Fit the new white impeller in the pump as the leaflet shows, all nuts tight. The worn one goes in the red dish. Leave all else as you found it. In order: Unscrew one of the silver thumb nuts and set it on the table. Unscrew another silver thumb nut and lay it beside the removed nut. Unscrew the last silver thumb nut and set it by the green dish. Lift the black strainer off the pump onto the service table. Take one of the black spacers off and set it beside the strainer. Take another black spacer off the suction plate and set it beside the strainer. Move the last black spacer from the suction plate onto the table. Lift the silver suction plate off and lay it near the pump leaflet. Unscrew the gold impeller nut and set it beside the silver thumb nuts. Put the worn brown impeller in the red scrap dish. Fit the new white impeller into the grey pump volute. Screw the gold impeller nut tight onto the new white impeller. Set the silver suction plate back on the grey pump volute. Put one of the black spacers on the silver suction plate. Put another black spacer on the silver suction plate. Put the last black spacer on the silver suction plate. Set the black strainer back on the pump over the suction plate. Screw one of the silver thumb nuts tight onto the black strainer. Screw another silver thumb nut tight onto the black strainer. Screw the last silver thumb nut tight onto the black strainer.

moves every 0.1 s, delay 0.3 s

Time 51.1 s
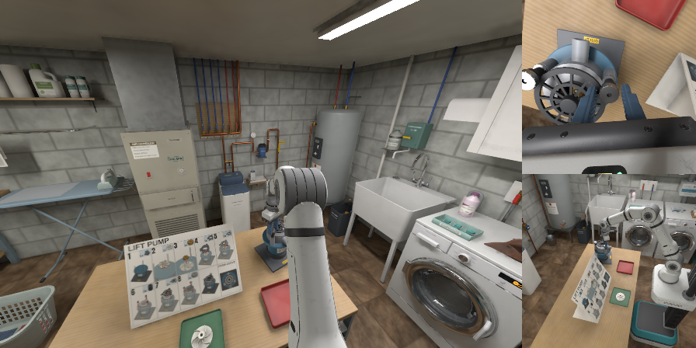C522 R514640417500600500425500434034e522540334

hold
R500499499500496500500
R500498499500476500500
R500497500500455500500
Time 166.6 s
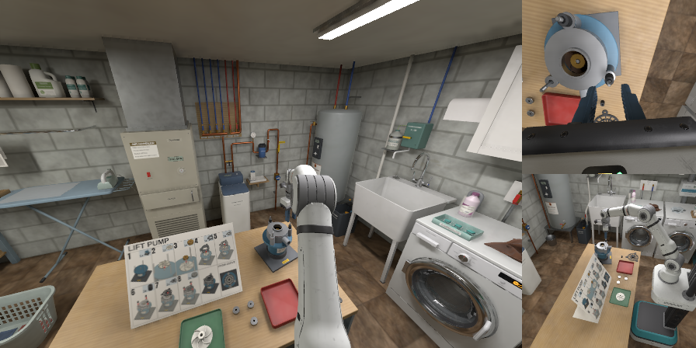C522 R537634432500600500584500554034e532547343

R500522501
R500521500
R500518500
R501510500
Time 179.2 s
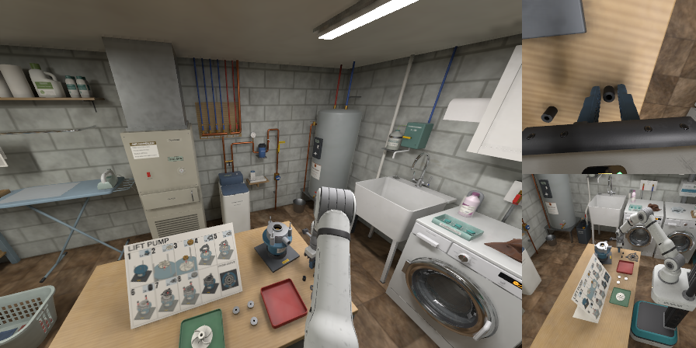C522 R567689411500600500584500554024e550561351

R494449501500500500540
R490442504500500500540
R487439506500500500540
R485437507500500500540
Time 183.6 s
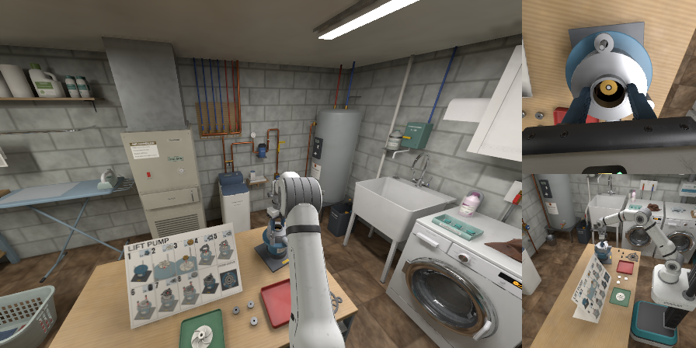C522 R521646431500600500584500554052e525550345

R476487469
R467495456
R463498450
R461500447
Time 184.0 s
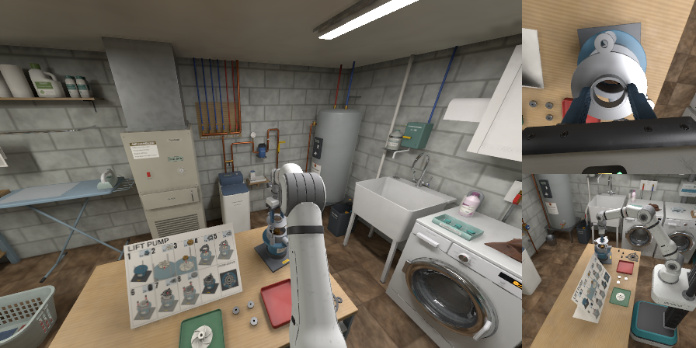C522 R519632428500600500584500554052e524544339

R461501447
R462506449
R465512453
R472514463
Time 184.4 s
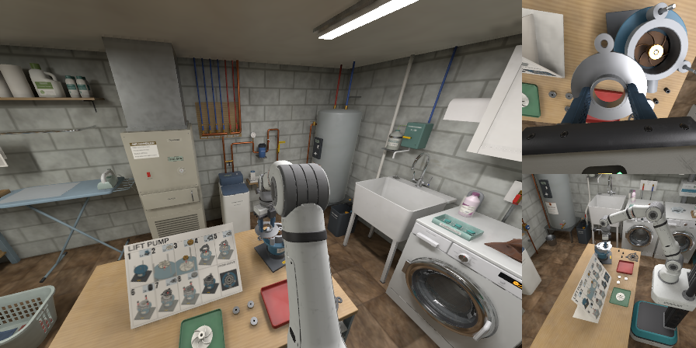C522 R505631409500600500584500554052e519534325

R480514473
R482515477
R479518475
R471522467
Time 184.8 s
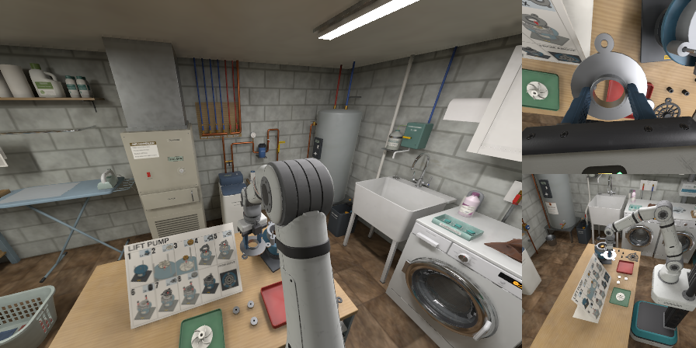C522 R491635389500600500584500554052e515528313

R464526461
R459526459
R456525460
R453523461
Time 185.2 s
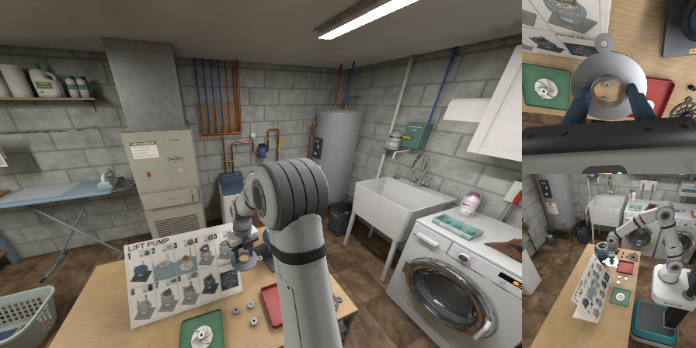C522 R481643378500600500584500554052e511527310

R451521462
R448518464
R447517466
R446516467
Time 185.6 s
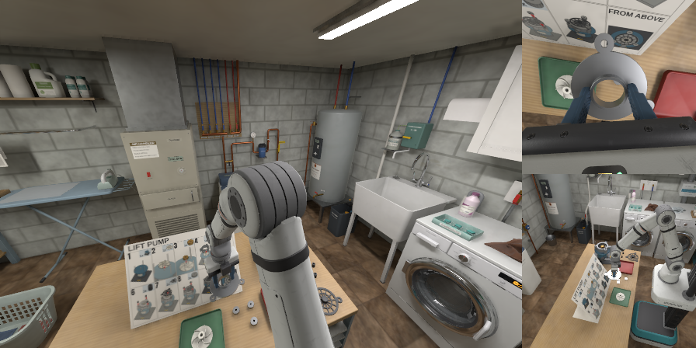C522 R464654361500600500584500554052e502529308

R445516467
R445516467
R445516467
R445515467
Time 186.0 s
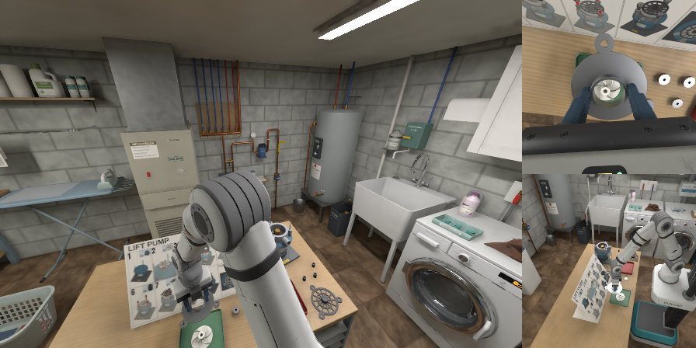C522 R442662346500600500584500554052e489533307

R447516468
R455523473
R466529480
R480533490
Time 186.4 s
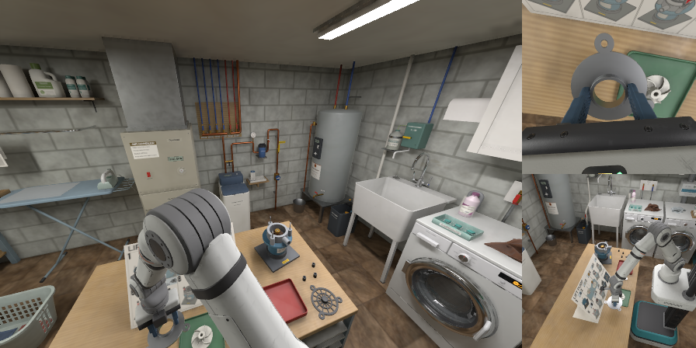C522 R420669332500600501584500554052e473540303

R493532497
R499525501
R500516501
R500507500
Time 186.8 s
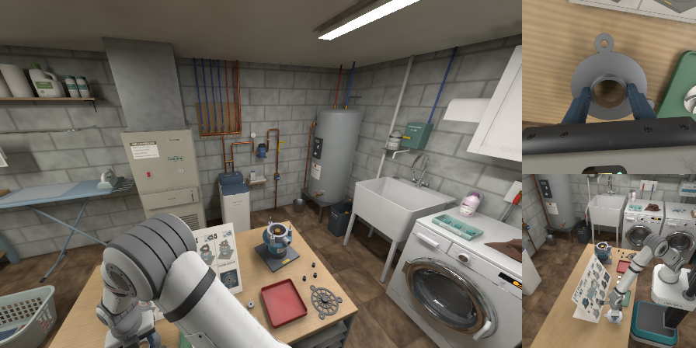C522 R406681323500600500584500554052e460549301

hold
hold
R500500500
R500500500500500500510
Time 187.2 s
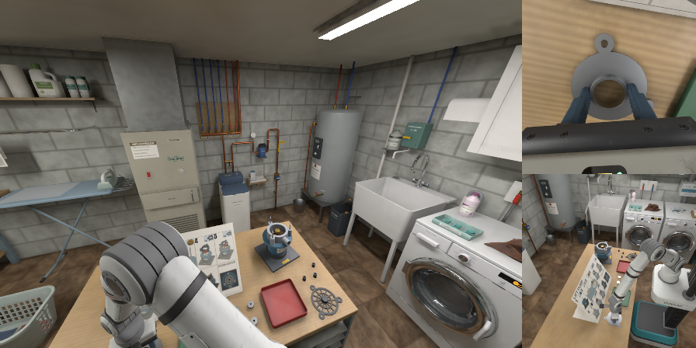C522 R405688323500600500584500554052e456554303

R500500500500500500509
hold
hold
hold
hold
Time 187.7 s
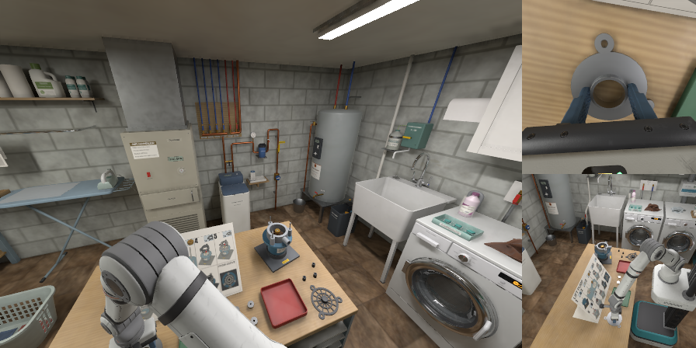C522 R405688323500600500584500554057e456554303

R501486500
R502473502500502500500
R509462508500508500500
R518461515499515499475
R529467527499525500500
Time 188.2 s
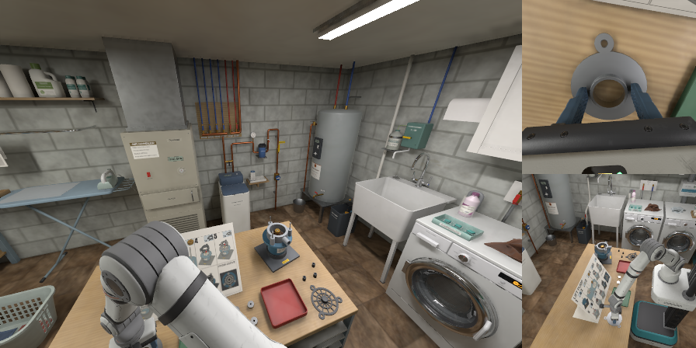C522 R405687323500600500584500554061e457553302

R539474535500532500500
R544479539500536499500
R544480540500538499500
R544480540500538500500
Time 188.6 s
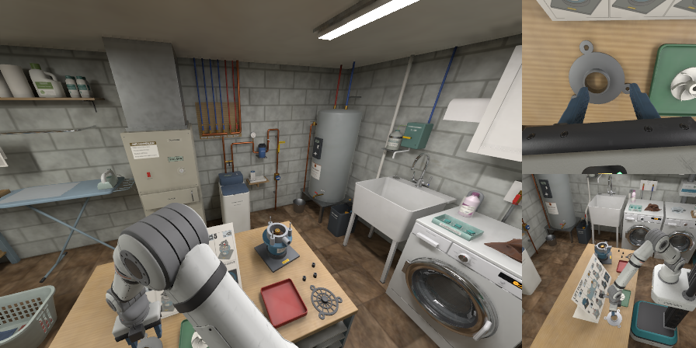C522 R412672330500600500594500535053e468543303

R545480540500537500500
R545479540500537499500
R544480540500538499500
R543480540500538499500
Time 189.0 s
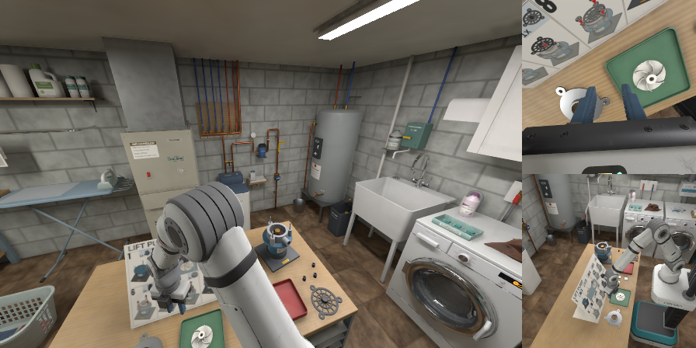C522 R430663346500600500598500482036e482537308

R544480540500537500500
R544479540501537500500
R544480540501537499500
R544480540500537499500
